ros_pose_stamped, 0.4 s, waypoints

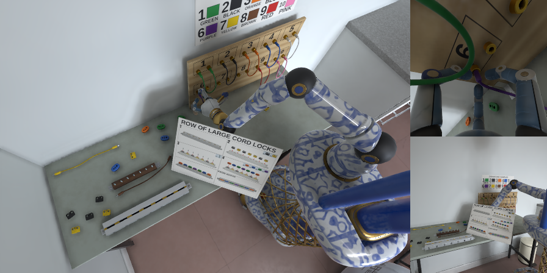R 561 457 138, 93 19 -32, -31 -8 -95, 27, tips 0 -21 133, 18 10 133, -19 11 133. Base. Camera -21 644 1016, 38 -15 -91, -29 -96 4
pose: {position: {x: 0.5612, y: 0.4574, z: 0.1379}, orientation: {x: -0.632, y: 0.508, z: -0.371, w: 0.452}}
gripper: {position: 0.0271}
thumb: {thumb_x: 0.0000, thumb_y: -0.0213, thumb_z: 0.1330}
index: {index_x: 0.0184, index_y: 0.0104, index_z: 0.1326}
middle: {middle_x: -0.0192, middle_y: 0.0110, middle_z: 0.1333}
base: {forward: 0.0000, left: 0.0000, turn_left: 0.000}

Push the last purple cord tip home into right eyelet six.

pose: {position: {x: 0.5323, y: 0.4469, z: 0.1282}, orientation: {x: -0.637, y: 0.517, z: -0.361, w: 0.443}}
gripper: {position: 0.0259}
thumb: {thumb_x: 0.0000, thumb_y: -0.0207, thumb_z: 0.1328}
index: {index_x: 0.0186, index_y: 0.0103, index_z: 0.1328}
middle: {middle_x: -0.0186, middle_y: 0.0103, middle_z: 0.1325}
base: {forward: -0.0001, left: 0.0000, turn_left: 0.000}
